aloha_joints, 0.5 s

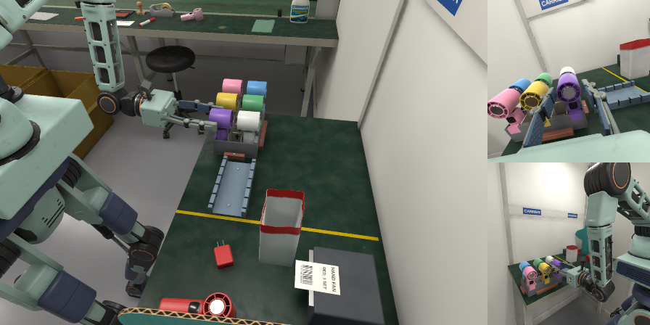R joints -80 66 1 127 -101 88 12, 356 295 915, 100 1 -9, 1 -100 1, 62. Torso joints 398. Base. Camera 555 -301 1362, -14 70 -71, 98 18 -1
[-1.388, 1.149, 0.022, 2.220, -1.762, 1.541, 0.211, 0.45, 0.398, 0.000, 0.000, 0.000]

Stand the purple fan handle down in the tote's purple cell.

[-1.398, 1.096, 0.035, 2.257, -1.741, 1.546, 0.195, 0.45, 0.398, 0.000, 0.000, 0.000]
